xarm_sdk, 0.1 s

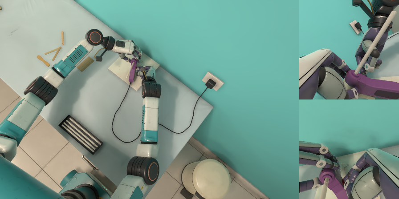R 719 167 68, -4 85 -53, 93 -16 -33, 0, tips 22 45 80, 18 50 119, 6 36 87, -9 31 78, -20 32 71. L 731 200 99, 22 -40 -89, -55 70 -45, 26, tips 15 -26 122, 21 -67 123, 3 -67 123, -13 -64 120, -28 -63 108. Camera 327 -149 1001, 30 17 -94, 64 -77 7
right.set_servo_cartesian([719.2, 167.1, 67.6, -148.4, -51.4, 54.5])
right.set_gripper_position(0)
right.move_thumb(21.6, 44.7, 79.9)
right.move_index(17.9, 49.7, 118.9)
right.move_middle(5.8, 36.4, 86.9)
right.move_ring(-9.1, 31.1, 77.8)
right.move_little(-19.9, 31.8, 71.1)
left.set_servo_cartesian([731.2, 199.6, 99.0, -152.9, -3.7, -143.7])
left.set_gripper_position(238)
left.move_thumb(15.3, -25.9, 121.7)
left.move_index(20.9, -66.5, 123.0)
left.move_middle(3.5, -67.3, 122.9)
left.move_ring(-12.9, -64.1, 119.6)
left.move_little(-27.7, -63.1, 107.8)

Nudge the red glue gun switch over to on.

right.set_servo_cartesian([719.9, 171.3, 66.0, -148.3, -51.3, 54.5])
right.move_thumb(21.5, 45.2, 80.8)
right.move_index(16.9, 53.8, 119.9)
right.move_middle(6.2, 36.3, 87.5)
right.move_ring(-9.2, 31.0, 77.6)
right.move_little(-19.5, 31.9, 71.4)
left.set_servo_cartesian([731.4, 199.0, 97.7, -152.7, -4.0, -143.7])
left.set_gripper_position(105)
left.move_thumb(19.1, -57.6, 107.7)
left.move_index(20.2, -46.4, 117.2)
left.move_middle(4.0, -57.4, 119.6)
left.move_ring(-11.9, -59.1, 117.7)
